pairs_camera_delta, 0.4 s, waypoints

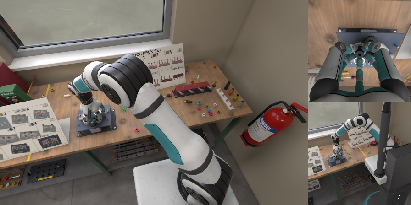R -335 80 848, 0 61 79, -77 -51 38, 29, tips 0 -23 147, 22 -7 147, 14 18 147, -13 18 147, -22 -8 147. Base. Camera 1694, 0 -61 -80

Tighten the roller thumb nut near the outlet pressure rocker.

position x=+0 y=+0 z=-1 rotation rx=+0.5 ry=-28.6 rz=-37.9 grip=-1 thumb thumb_x=+0 thumb_y=+0 thumb_z=-1 index index_x=+0 index_y=+0 index_z=+0 middle middle_x=+0 middle_y=+0 middle_z=+0 ring ring_x=+0 ring_y=-1 ring_z=+0 little little_x=+0 little_y=+0 little_z=+0
